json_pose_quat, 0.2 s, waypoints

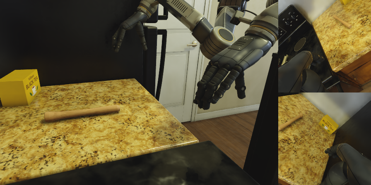R 550 -200 153, 0 0 -100, 100 0 0, 96, tips 15 -12 123, 21 106 124, 4 106 125, -13 107 122, -28 104 102. L 457 217 99, 0 0 -100, -100 0 0, 96, tips 15 12 123, 21 -106 124, 4 -106 125, -13 -107 122, -28 -104 102. Camera 764 540 267, -30 -88 -37, -95 32 1
{"right": {"position": [0.550, -0.200, 0.153], "rotation": [0.000, -0.707, -0.707, 0.001], "gripper": 0.096, "thumb": [0.015, -0.012, 0.123], "index": [0.021, 0.106, 0.124], "middle": [0.004, 0.106, 0.125], "ring": [-0.013, 0.107, 0.122], "little": [-0.028, 0.104, 0.102]}, "left": {"position": [0.457, 0.217, 0.099], "rotation": [0.001, 0.707, -0.707, 0.000], "gripper": 0.096, "thumb": [0.015, 0.012, 0.123], "index": [0.021, -0.106, 0.124], "middle": [0.004, -0.106, 0.125], "ring": [-0.013, -0.107, 0.122], "little": [-0.028, -0.104, 0.102]}}

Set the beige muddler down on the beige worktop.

{"right": {"position": [0.542, -0.199, 0.152]}, "left": {"position": [0.468, 0.210, 0.097], "rotation": [-0.010, 0.691, -0.723, 0.003], "gripper": 0.083, "thumb": [0.015, 0.001, 0.124], "index": [0.021, -0.094, 0.125], "middle": [0.004, -0.094, 0.125], "ring": [-0.013, -0.095, 0.122], "little": [-0.028, -0.095, 0.107]}}
